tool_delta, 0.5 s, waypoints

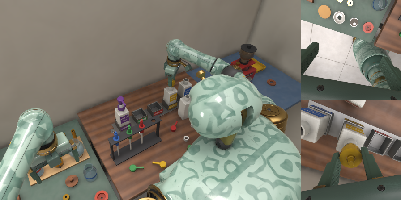R 126 807 946, 0 100 0, -41 0 -91, 36. L -273 664 361, 0 100 0, 79 0 61, 110. Base. Camera 993, 1 71 71, 100 -2 0

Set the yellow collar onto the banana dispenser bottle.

R501500520500500560495 L500500500
